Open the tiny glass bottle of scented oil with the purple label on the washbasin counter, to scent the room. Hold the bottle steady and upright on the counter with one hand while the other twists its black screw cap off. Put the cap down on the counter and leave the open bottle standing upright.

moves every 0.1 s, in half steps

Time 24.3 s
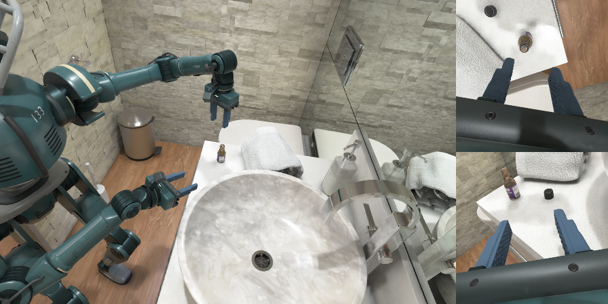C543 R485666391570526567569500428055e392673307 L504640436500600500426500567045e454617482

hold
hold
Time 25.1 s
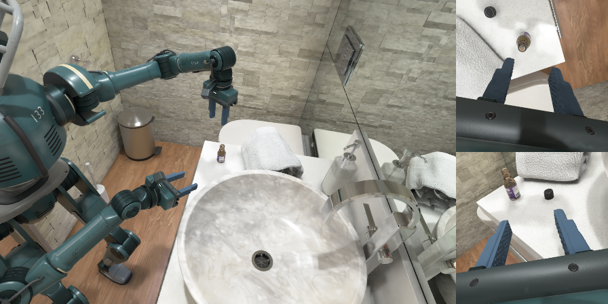C543 R485666391570526567569500428055e392673306 L503639436500600500426500567045e454616483

hold
hold
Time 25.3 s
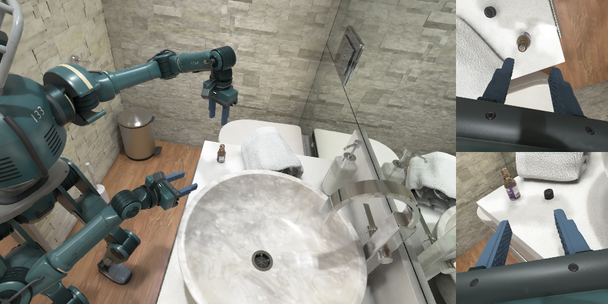C543 R485666391570526567569500428055e392673306 L503639436500600500426500567045e454616483

done
